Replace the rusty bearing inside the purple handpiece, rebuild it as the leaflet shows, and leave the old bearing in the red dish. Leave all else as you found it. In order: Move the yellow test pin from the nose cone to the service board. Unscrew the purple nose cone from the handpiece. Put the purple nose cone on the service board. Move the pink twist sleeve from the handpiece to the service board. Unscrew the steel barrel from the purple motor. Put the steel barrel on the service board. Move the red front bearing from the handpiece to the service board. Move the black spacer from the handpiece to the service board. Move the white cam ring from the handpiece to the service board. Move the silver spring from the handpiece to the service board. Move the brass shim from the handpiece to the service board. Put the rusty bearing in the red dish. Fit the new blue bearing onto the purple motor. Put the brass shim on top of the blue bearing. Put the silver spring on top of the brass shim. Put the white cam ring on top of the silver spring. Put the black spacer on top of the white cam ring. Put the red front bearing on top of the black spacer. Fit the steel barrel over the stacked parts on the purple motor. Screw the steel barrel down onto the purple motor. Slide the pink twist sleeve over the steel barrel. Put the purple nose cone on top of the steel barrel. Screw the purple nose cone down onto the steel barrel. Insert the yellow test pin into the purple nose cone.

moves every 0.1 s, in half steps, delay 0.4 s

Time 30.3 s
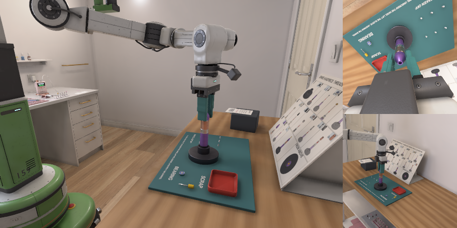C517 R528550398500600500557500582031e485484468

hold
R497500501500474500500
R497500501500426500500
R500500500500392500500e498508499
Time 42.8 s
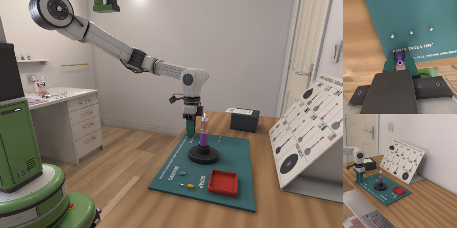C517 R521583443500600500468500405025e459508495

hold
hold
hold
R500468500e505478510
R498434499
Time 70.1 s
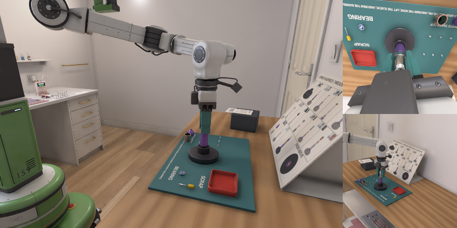C517 R527561398500600500527500596031e484487467

hold
R500500500500498500469
hold
R498498499500500500500
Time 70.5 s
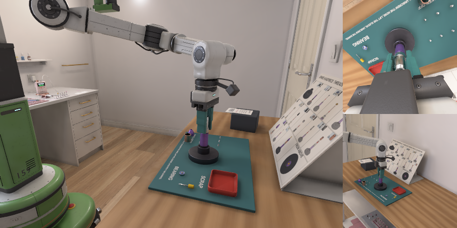C517 R527561398500600500557500582031e485486467

R498498499
hold
hold
R500500500500492500500
R500500500500450500500
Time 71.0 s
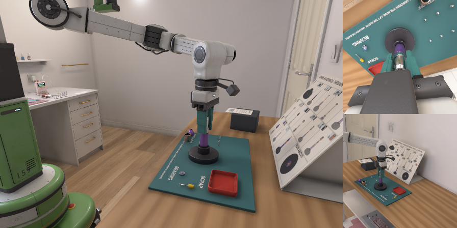C517 R527561398500600500556500583026e485486467

R500500500500406500500
R500498500500384500500e497510501
R500498500500380500500
R500498500500378500500e498504503
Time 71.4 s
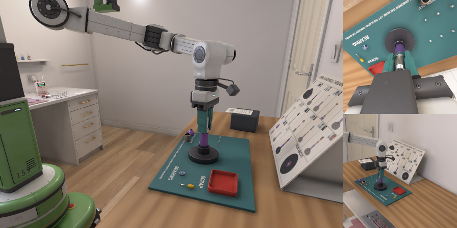C517 R527561398500600500551500586025e485486467

R500498500500378500500
R500498500500380500500
R500498500500380500500e494514501
R500498500500378500500
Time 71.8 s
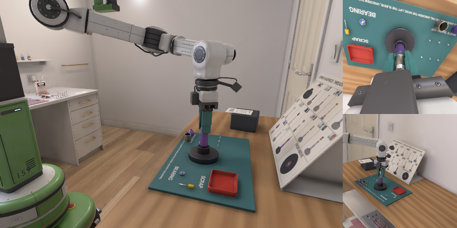C517 R527561398500600500471500596025e484489467

R500498500500378500500e496514500
R500498500500378500500
R499498502500378500500e496510502
R499498502500378500500
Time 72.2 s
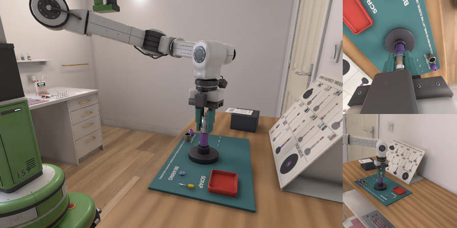C517 R527561398500600500408500538025e483492467

R499498502500380500500
R500498500500380500500e494518498
R500498500500378500500
R500498500500378500500e494516498
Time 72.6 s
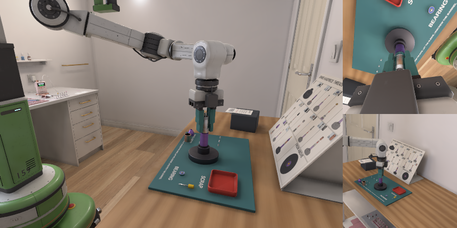C517 R528561398500600500412500452025e482495467

R499498502498378499500
R499498502498378499500
R500498500500380500500e493518496
R498498499500380500500
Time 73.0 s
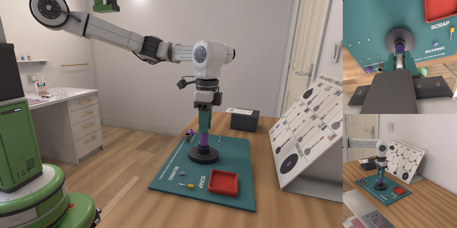C517 R528561398500600500482500402025e481499466

R498498499500378500500
R500498500500378500500e492522495
R500498500500380500500
R500498500498380499500
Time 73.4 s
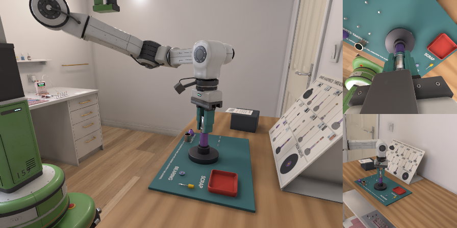C517 R528561398500600500564500423025e479503465

R500498500498386499500e488524492
R500498500500426500500
hold
hold
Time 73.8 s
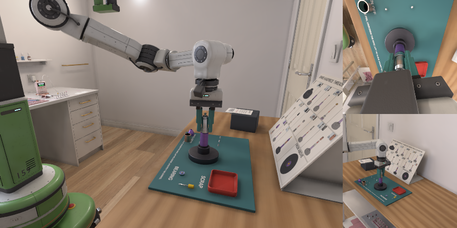C517 R528561398500600500600500501025e477509463

hold
R500498500500500500510
R500498500500500500506
hold
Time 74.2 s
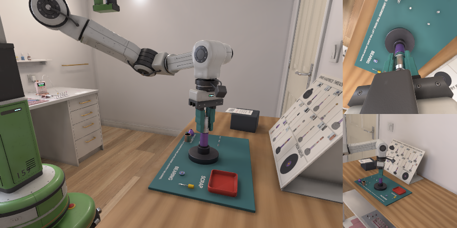C517 R527561398500600500590500543025e476510462

hold
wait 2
R498500499500524500500
R498500499500568500500
R499500502500600500500e510476511
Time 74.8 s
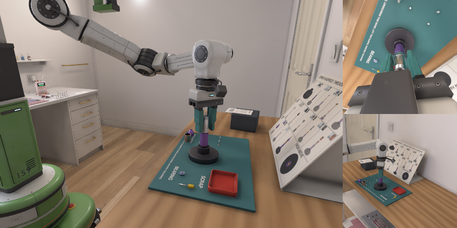C517 R528560398500600500590500543031e476510462

R501500503500612500500
R502498501500614500500
R498498499500614500500e509476508
R498498499500612500500
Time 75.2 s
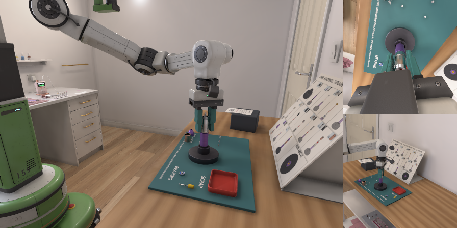C517 R527561398500600500600500503031e477508463

R500500500500612500500e509476508
R500500500500612500500
R500498500500614500500
R498498499500588500500e505482503
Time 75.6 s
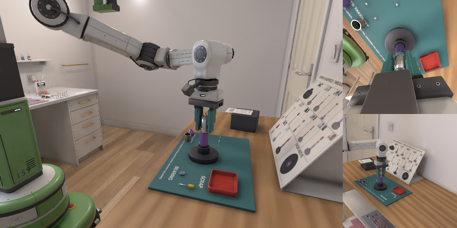C517 R527560398500600500570500428031e479503465

R500500500500544500500
hold
hold
R498498499500500500500
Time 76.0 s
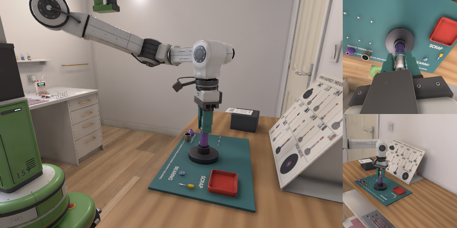C517 R527560398500600500501500400031e481499466

R498498499500500500469
hold
hold
hold
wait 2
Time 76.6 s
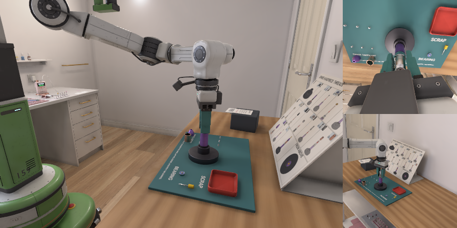C517 R527560398500600500495500400031e481498466

R500500500500476500500
R500500500500434500500
R500500500500402500500e494516498
R500500500500392500500
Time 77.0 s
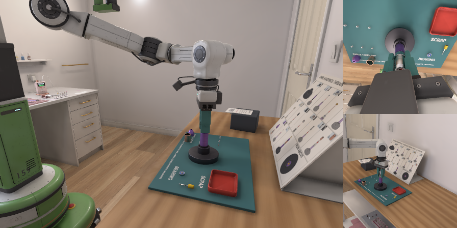C517 R527560398500600500495500400025e481498466

R500500500500390500500
R500498500500390500500e492520495
R500498500500390500500
R499498502500390500500e492520495
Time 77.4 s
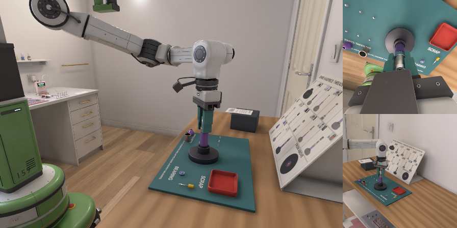C517 R527560398500600500545500411025e480502465

R499498502500390500500
R500500500500390500500e490522494
R500500500500414500500
R499500502500456500500
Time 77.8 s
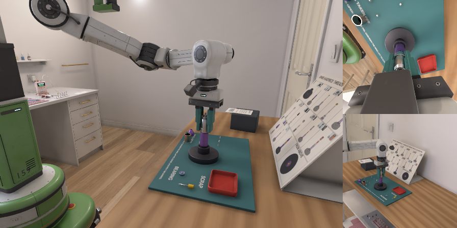C517 R527560397500600500595500470025e478506464

hold
hold
R498496499
R498492499500500500500
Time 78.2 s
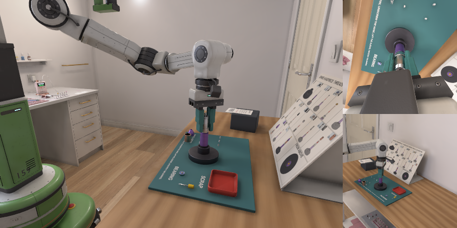C517 R528560398500600500593500537025e477510463

hold
hold
hold
R499482502
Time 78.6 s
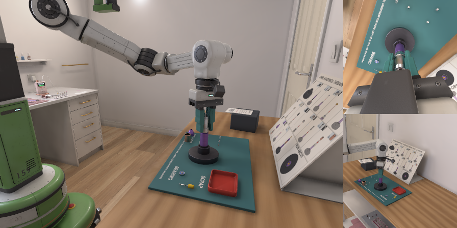C517 R527560397500600500592500539025e477510463

R499466502
R500456500
R500456500e512476503
R500456500e512474503
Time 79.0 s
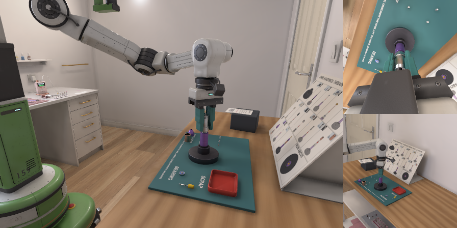C517 R527559398500600500592500539025e477509463

R500458500e511478502
R498460499
R500464500
R500478500
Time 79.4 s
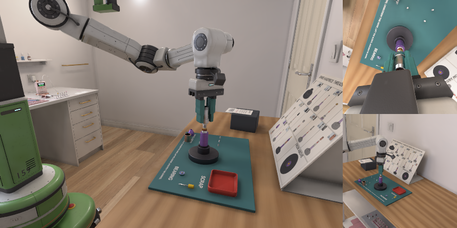C517 R527550398500600500592500539025e479505464

hold
hold
hold
R500498500
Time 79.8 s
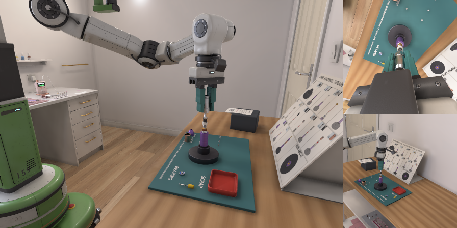C517 R528542398500600500592500539025e480502464

R496498495500506500500
R479500477500534500500
R457504456500566500500e506494487
R438508437500582500500
R431512430500584500500e512488474
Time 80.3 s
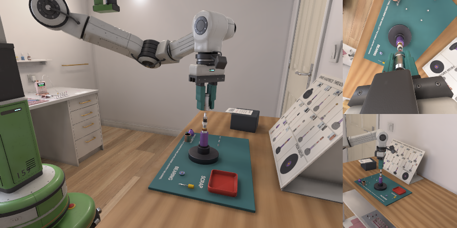C517 R527542397500600500593500537025e480502464

R430526427500584500500e514484471
R433538431500584500500e510494466
R435556435500584500500e502512461
R441566441500582500500e497520460
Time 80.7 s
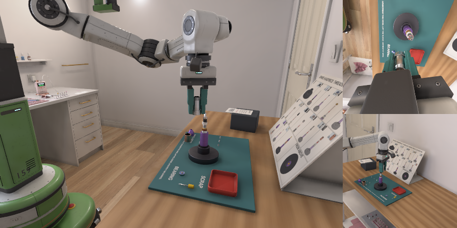C517 R516544385500600500599500484025e482501460

R450572449499584502500e496520462
R459572457499584502500e496520466
R473564471500584500500e493522477
R483554482500584500500
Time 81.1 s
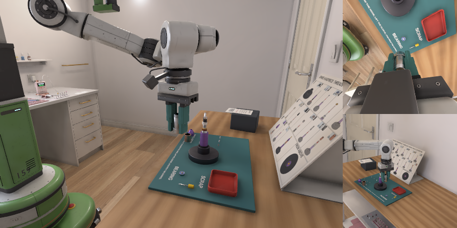C517 R502555371501600500572500430025e483502452

R491552492500584500500
R495554497500580500500
R498552499500564500500
R500546500498542499500
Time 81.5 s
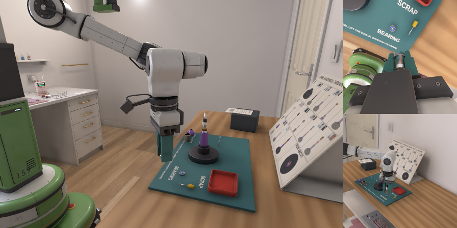C517 R496569365500600500518500402025e482506446

R500528500498522499500
hold
hold
hold
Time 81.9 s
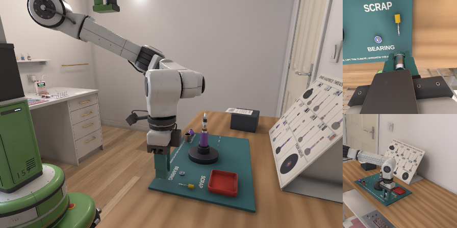C517 R495580364500600500471500404025e481508445

R500504500
R500510500
R500510500
hold
hold
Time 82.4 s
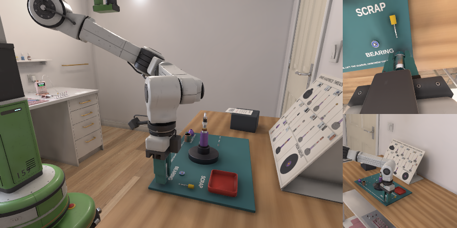C517 R495582364500600500468500405025e480509445

R500500500500500500512
hold
hold
hold
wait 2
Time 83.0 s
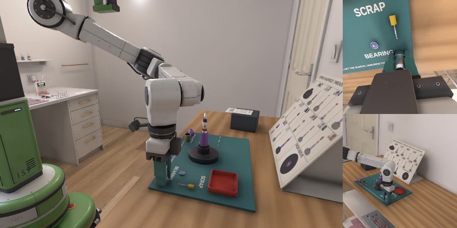C517 R495583364500600500468500405025e480510444

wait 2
R499472502500500500486e509480501
R499444502
R502422504
R507414507
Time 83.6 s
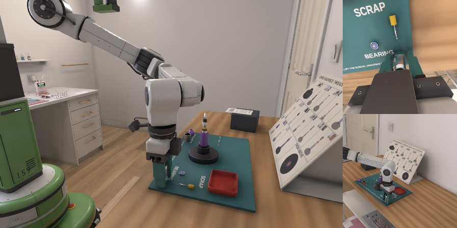C517 R495583364500600500468500405037e480510444

R517408518e520452517
R524408525e519448522
R531410534e515450529
R534412536
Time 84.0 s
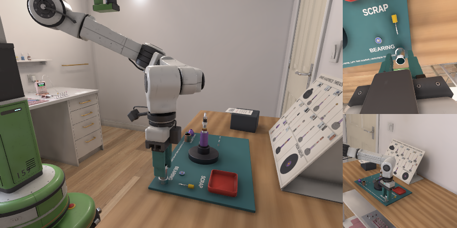C517 R496569365501600499468500405031e483503447

R540420542
R545434548
R554454556
R560472562e497474541
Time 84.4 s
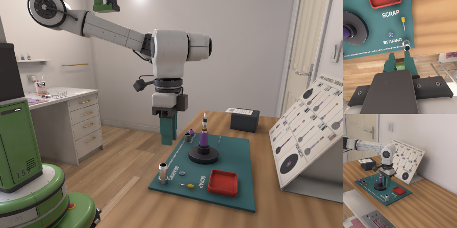C517 R501552371500600500468500405023e486492453

R566488568
R568496572
R559504564
R547510549
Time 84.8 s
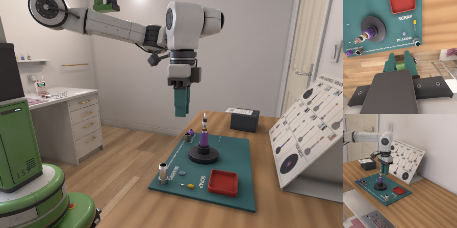C517 R512539381500600499468500405023e486486461

R527518529
R511520512
R502514504
R502506501
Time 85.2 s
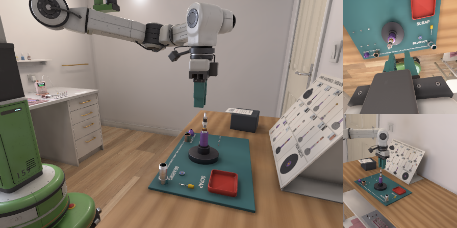C517 R526540396500600500468500405023e484485468

hold
hold
R500518500e501502498
R500534500
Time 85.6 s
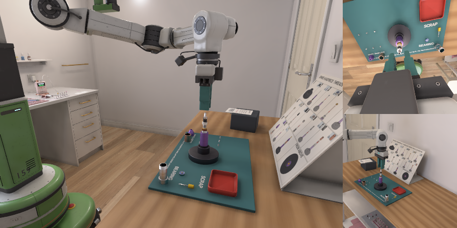C517 R527543398500600500468500405023e484487468

R500536500
R498524499
R498514499
hold
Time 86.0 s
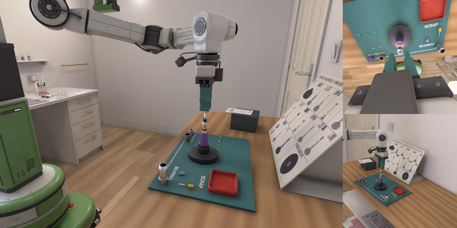C517 R527545398500600500468500405023e484488468

hold
hold
R500498500500500500487
hold
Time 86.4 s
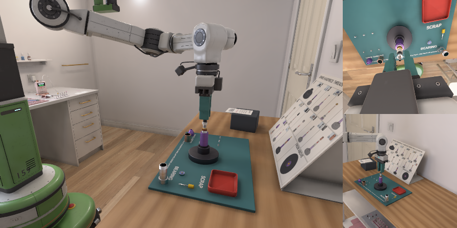C517 R527550398500600500468500405023e483490468

hold
hold
hold
hold
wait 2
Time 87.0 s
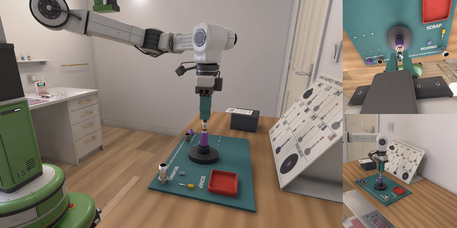C517 R527550398500600500468500405013e483490468

R499484502
R499470502
R500464500
R500470500
R498482499
R500492500
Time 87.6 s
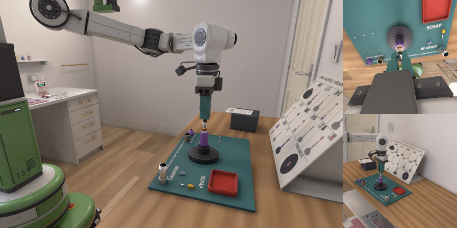C517 R527547398500600500468500405013e484488468

R500498500
hold
hold
hold
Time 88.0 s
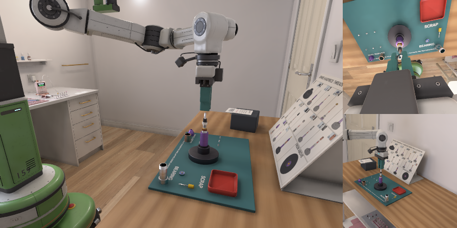C517 R527543398500600500468500405013e484487468

hold
R500502500
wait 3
R500502526
R500510552e485500542
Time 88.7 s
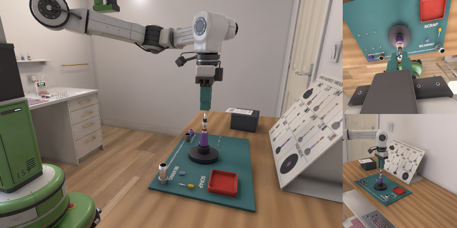C517 R527543398500600500468500405013e484487468

R501524572
R501540577
R501558572
R500572559
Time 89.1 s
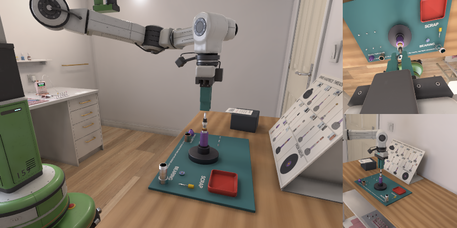C517 R528544401500600500468500405013e482487473

R500576545
R500572533e482528513
R500562522
R501554513
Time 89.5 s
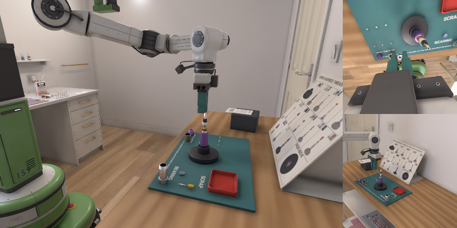C517 R528553416500600500468500405013e476493482

R500552507
R500550504
R497548501
R500542500
